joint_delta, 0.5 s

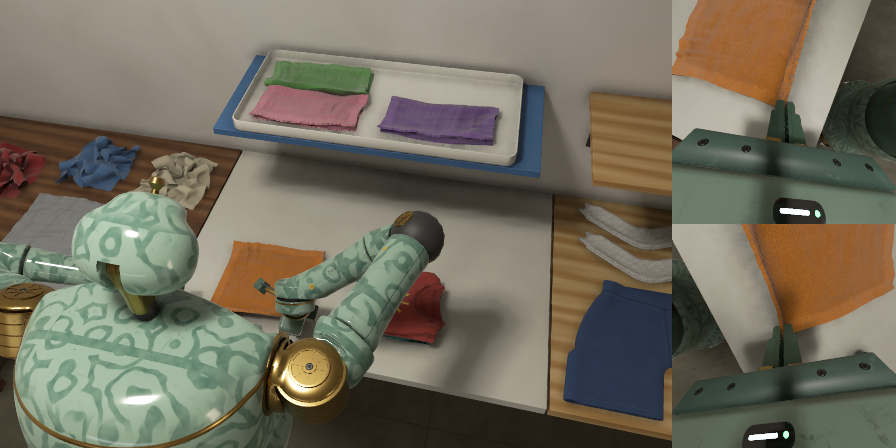R joints 104 24 -134 127 -156 64 18, 386 -93 37, 32 15 -93, 95 -5 32, 3. L joints 67 61 -100 131 47 -45 15, 369 138 36, 32 -51 -80, -95 -17 -27, 2. Torso joints 317. Base. Camera -328 -411 1217, 64 19 -74, 24 -97 -4

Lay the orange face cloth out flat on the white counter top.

R492495495500506496501498 L498496491500510492497498 B500500500
